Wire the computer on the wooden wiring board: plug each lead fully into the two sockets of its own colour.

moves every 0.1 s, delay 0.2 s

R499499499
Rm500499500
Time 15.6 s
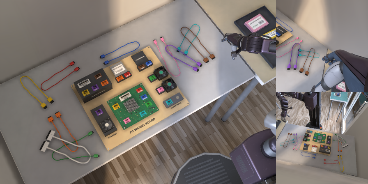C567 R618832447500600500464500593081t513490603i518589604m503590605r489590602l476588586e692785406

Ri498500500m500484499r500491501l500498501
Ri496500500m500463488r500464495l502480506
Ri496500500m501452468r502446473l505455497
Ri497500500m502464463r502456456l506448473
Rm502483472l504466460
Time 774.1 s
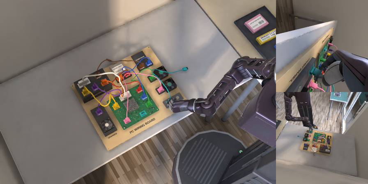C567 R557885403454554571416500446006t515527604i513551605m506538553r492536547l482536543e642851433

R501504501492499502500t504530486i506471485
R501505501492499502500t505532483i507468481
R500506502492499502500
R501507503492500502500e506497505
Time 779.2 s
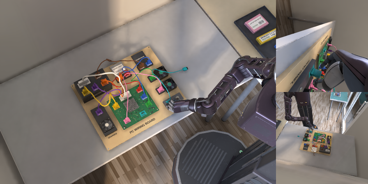C567 R558884401454556569416499445021t512516604i512563605m505537562r492534555l482534548e642851432

R505471491e509509486
R502479497l501499501e506507489
R500489499e504504494
hold
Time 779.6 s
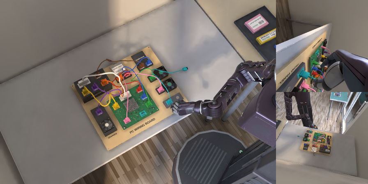C567 R562873395454556569416499445021t512516604i513563605m505537562r492534555l482534549e646855427

hold
R499498500
R499489500500498499500t500502500i500499500e501500499
R500480501500495498500t501506500i501494500m500500499r500500499l500500499e503499502
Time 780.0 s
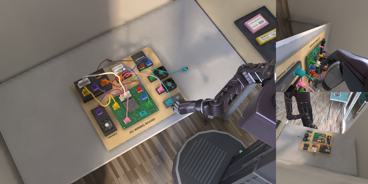C567 R562872396454556569416499445021t512516604i513563605m505537562r492534555l482533550e646855426

R502483504499486496500t500501500i500499500m501500500r500500501l500500501e504490520
R503492509499478494500t500505500i500495500m500500499r500500499l500499500e506477541
R504498515498474493500t500501500i500499500m500500501r500500501l500500501e507465553
R505499518498474492500t500503500i500497500r500500499
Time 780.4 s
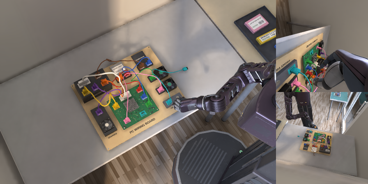C567 R562866396448558562425502434017t513519604i513560605m505536562r492534555l482533550e648851434

R506499520499473491500t500499500i500501500r500500501
R507500521499473491500t500503499i500496499m500500499r500500499
R507500524499474490500t500499500i500501500m500501500r500500501
R507499526500475489500
